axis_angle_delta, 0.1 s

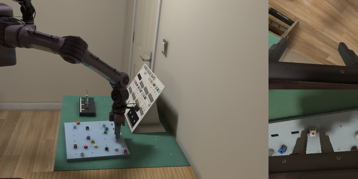R 477 -476 43, 0 0 -100, -45 -89 0, 25. L 350 373 320, 0 0 -100, 0 100 0, 110. Base. Camera -267 -1477 764, 59 72 -36, 79 -61 8

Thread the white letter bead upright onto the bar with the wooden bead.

right position: 0.0 0.0 -0.7
left position: 0.0 0.0 0.0
base: 0.0 0.0 0.0
